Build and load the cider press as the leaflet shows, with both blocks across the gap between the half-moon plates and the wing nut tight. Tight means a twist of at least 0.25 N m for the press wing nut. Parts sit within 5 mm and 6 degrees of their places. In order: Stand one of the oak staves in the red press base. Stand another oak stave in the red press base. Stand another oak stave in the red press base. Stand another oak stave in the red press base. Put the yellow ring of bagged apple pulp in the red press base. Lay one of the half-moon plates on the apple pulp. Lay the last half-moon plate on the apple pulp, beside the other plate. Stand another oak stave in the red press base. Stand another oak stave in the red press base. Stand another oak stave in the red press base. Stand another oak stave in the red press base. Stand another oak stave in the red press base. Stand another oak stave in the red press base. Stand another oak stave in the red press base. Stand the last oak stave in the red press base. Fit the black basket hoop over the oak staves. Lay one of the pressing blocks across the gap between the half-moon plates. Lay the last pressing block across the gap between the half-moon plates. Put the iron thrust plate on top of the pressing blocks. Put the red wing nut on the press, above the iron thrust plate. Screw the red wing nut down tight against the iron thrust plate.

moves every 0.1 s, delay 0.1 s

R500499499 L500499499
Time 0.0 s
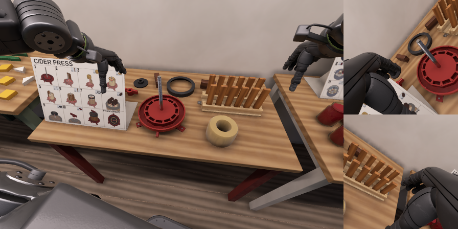C549 R577559332500600500535500594081t513490603i518589604m503590605r489590602l476588586e608514244 L455568341500600500465500406080t513510603i518411604m503411605r489410602l476412586e385519275 E520549

L500495499
L500488500501500500500
L500482499505500498500
L500479498512500496500
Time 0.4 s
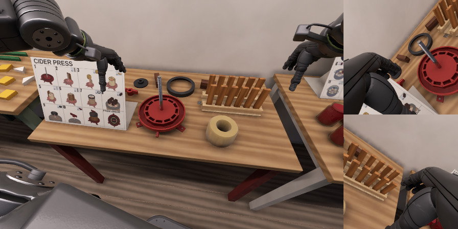C549 R577559332500600500535500593081t513490603i518589604m503590605r489590602l476588586e608514244 L455566341500600501465501406080t513510603i518411604m503411605r489410602l476412586e385518274 E520549

L500479496518500493500
L499479495522500492500
L499481495521500492500
L499485496517500494500
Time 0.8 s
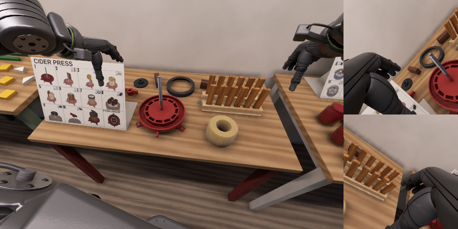C549 R577559332500600500535500594081t513490603i518589604m503590605r489590602l476588586e608514245 L455559341509597523466525409080t513510603i518411604m503410605r489410602l476412586e381523267 E520549

L500490498511500496500
R501500499
hold
hold
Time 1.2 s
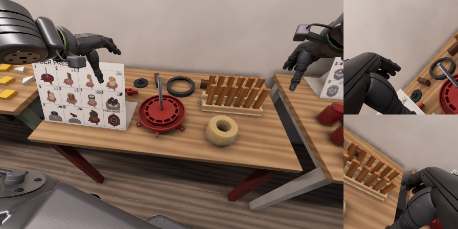C549 R577559332500600500535500594081t513490603i518589604m503590605r489590602l476588586e608514245 L455556342512594532467534412080t513510603i518411604m503410605r489410602l476412586e379524264 E520549

L500499498
hold
hold
L498499500500501500500
L493498502499503500500e498505498
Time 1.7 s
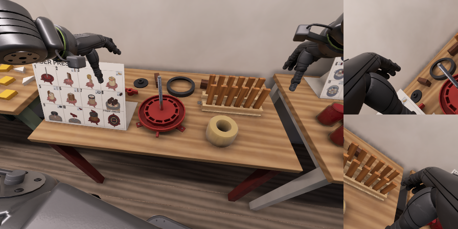C549 R577559332500600500535500594081t513490603i518589604m503590605r489590602l476588586e608514245 L455556342512594532466534412080t513510603i518411604m503410605r489410602l476412586e379524263 E520549

L487496505498505500500e495512496
L481494508498509499500e492521496
L478491512499513497500e491527497
L476488516502517494500e490533498
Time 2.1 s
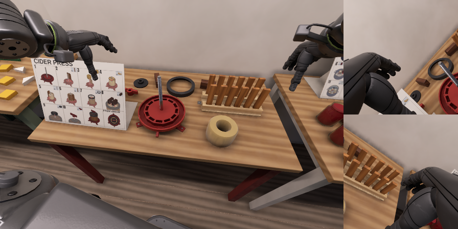C549 R577559332500600500535500594081t513490603i518589604m503590605r489590602l476588586e608514245 L450555344516594529459533415080t513510603i518411604m503410605r489410602l476412586e377530262 E520549

L477485518506519492500e492535502
L478482521511520490500e493534503
L480480522515519490500e495532506
L482480522518516490500e497529508
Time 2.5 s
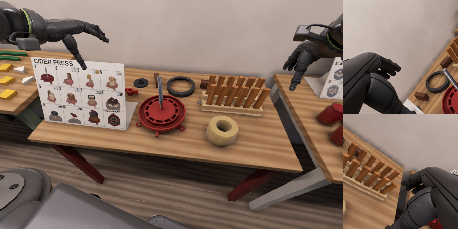C549 R577559332500600500535500594081t513490603i518589604m503590605r489590602l476588586e609514245 L443549351533589532446545429080t513510603i518411604m503410605r489410602l476412586e375541262 E520549

L485482519517512492500e499523510
L489486515514508494500e500516509
L493491509509504496500e500509505
L497495504
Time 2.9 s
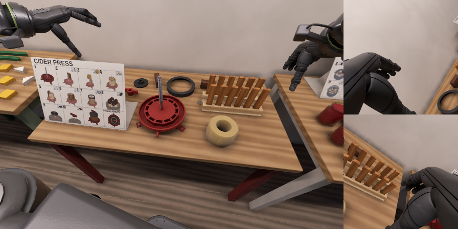C549 R577559332500600500535500594081t513490603i518589604m503590605r489590602l476588586e609514244 L439544357544580541443560444080t513510603i518411604m503410605r489410602l476412586e375547264 E520549

hold
L500498499501500500500
hold
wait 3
Ri501500500r500489501l500497502
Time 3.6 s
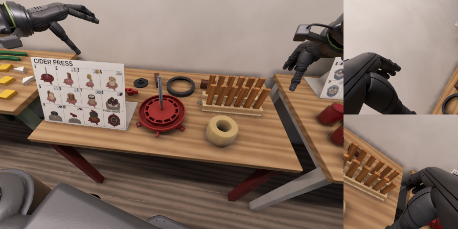C549 R577559332500600500535500594081t513490603i518589604m503590605r489590602l476588586e608514245 L438544358545579542443562445080t513510603i518411604m503410605r489410602l476412586e374548265 E520549

Rm501500500r500467495l501480506
Ri502500500m502500500r501449473l505453495
Rr502458459l506450470
Rr502481461l504470461
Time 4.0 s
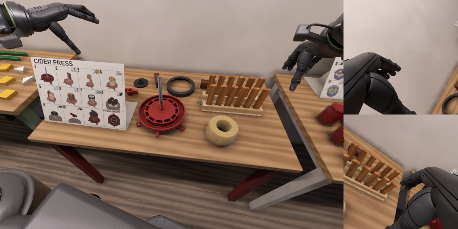C549 R577559332500600500535500594081t513490603i520589604m505590605r491534569l482534570e608514245 L438544358545579542443562445080t513510603i518411604m503410605r489410602l476412586e374548265 E520549

Rr501496482l501493473
Rl500501489
Rr500500498
Rr500500497l500500498 B503505505
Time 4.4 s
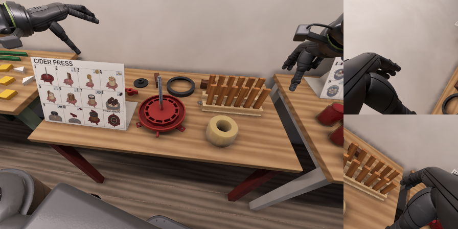C549 R577559332500600500535500594081t513489603i520589604m505590605r492533558l482533552e608514245 L438544358545579542443562445080t513510603i518411604m503410605r489410602l476412586e374548265 E520549

B510516517
B518529532
B524540544
L494504505 B528547550
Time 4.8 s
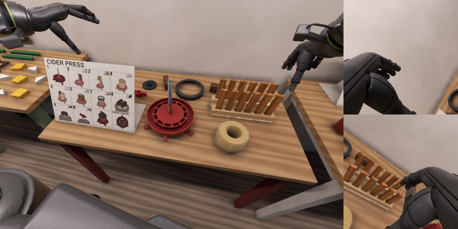C549 R576559332500600500535500594081t513489603i520589604m505590605r492533556l482532551e609514241 L438544358544579543443561445080t513510603i518411604m503410605r489410602l476412586e376548265 E520549

B528547551
B525542546
B520532535
B512519521
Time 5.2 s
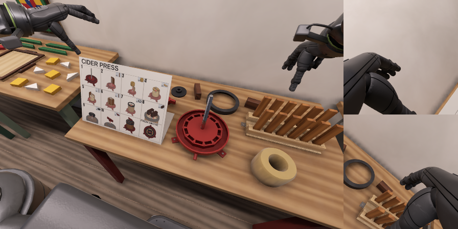C549 R577559331501600499535500594081t513489603i520589604m505590605r492533556l482532551e610514243 L439544357545579542444562445080t513510603i518411604m503410605r489410602l476412586e376547263 E520549

hold
hold
hold
hold
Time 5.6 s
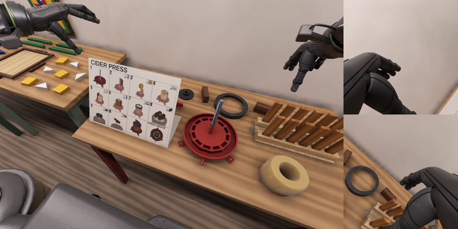C549 R577559332500600500536500593081t513489603i520589604m505590605r492533556l482532551e608514245 L439543358544579543443562446080t513510603i518411604m503410605r489410602l476412586e374547265 E520549

hold
hold
hold
hold
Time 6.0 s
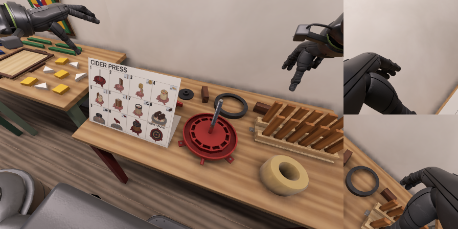C549 R577559332500600500535500594081t513489603i520589604m505590605r492533556l482532551e609514244 L439544358545579542443562445080t513510603i518411604m503410605r489410602l476412586e375547264 E520549

hold
hold
hold
E499500
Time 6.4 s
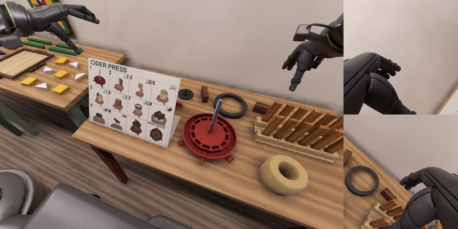C549 R577559332500600500535500594081t513489603i520589604m505590605r492533556l482532551e609514245 L439544358545579542443562445080t513510603i518411604m503410605r489410602l476412586e374548265 E520549

E484504
E458510
E432517
E423519
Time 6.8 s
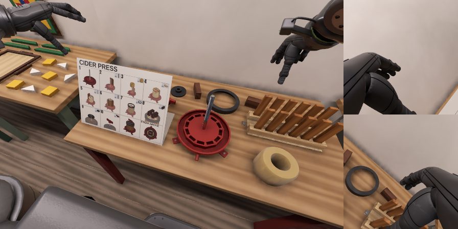C551 R557558345500600500518500598081t513489603i520589604m505590605r492533556l482532551e604513265 L416543346536579550454562436080t513510603i518411604m503410605r489410602l476412586e370547243 E510552

E436516
hold
hold
hold
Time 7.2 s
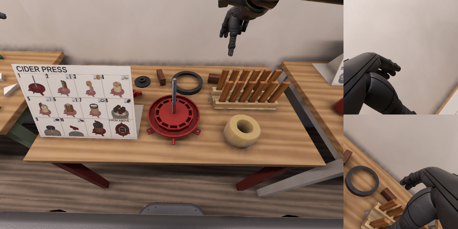C554 R537557354500600500501500600081t513489603i520589604m505590605r492533556l482532551e596512283 L398542331527579555466562429080t513510603i518411604m503410605r489410602l476412586e370546221 E500554

hold
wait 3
R506508502t500505501i500492501m500494500
R512519506t500511501i500486501m500489500
R522537513t500511501i500487500m500488500
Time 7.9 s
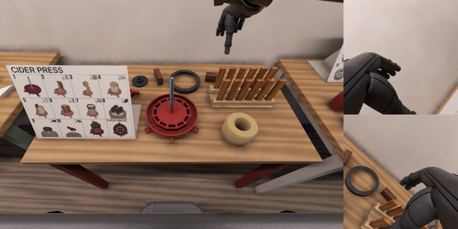C554 R537558355500600500500500600080t513493604i520583605m505586605r492533556l482532551e597514284 L397542330527579555466562429080t513510603i518411604m503410605r489410602l476412586e370546220 E500554

R530551518t500512500i500489500m500488500
R536563522t500512500i500488500m500488500e514531506
R539568524t500512500i500488500m500488500e512532506
R537568523501500500500t500512500i500495500m500489500e509531507
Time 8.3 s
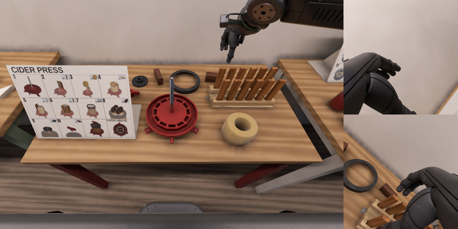C554 R546575361500600499500501600048t513508605i520567605m505570605r492533556l482532551e601523286 L397542330527579555466562429080t513510603i518411604m503410605r489410602l476412586e370546220 E500554

R533562520t500504500i500496500m500495500e507530507
R524550514t500503500m500496500e504524506
R515537507t500499500i500499500m500499500
R507522502t500507499i500497499m500496499r500501499l500500499
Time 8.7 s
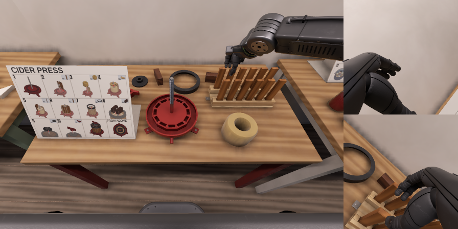C554 R556596368500600500500500600033t513515605i520561605m505561605r492533556l482532551e603532288 L397542330527579555466562429080t513510603i518411604m503410605r489410602l476412586e370546220 E500554

Rt500502500i500499500m500499500r500501500
Rt500505499i500497499m500497499
Rt500499500i500501500m500501500
hold
